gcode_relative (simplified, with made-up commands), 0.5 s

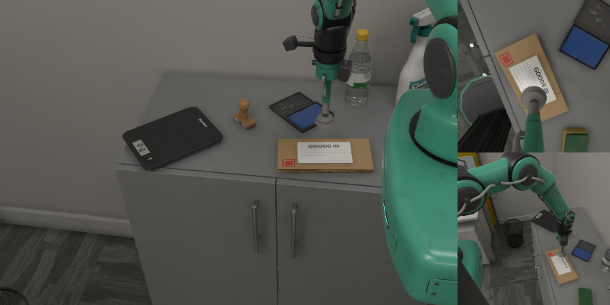R 242 -448 108, 1 -1 -100, -24 -97 1, 40. Camera 219 572 903, 18 -73 -65, -98 -18 -7

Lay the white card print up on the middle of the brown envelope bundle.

M2
